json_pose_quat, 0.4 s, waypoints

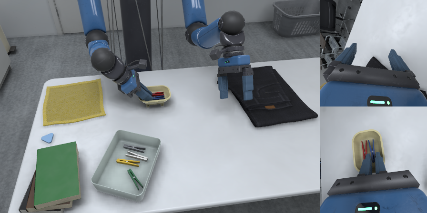R 563 -5 47, -1 62 -78, 100 2 0, 15. L 699 262 139, 60 1 -80, -74 -37 -56, 94. Camera 1281 -63 692, -71 10 -70, 14 99 0
{"right": {"position": [0.563, -0.005, 0.047], "rotation": [0.235, -0.661, -0.674, -0.231], "gripper": 0.015}, "left": {"position": [0.699, 0.262, 0.139], "rotation": [0.182, -0.787, 0.530, -0.261], "gripper": 0.094}}

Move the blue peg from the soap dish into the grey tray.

{"right": {"gripper": 0.000}}
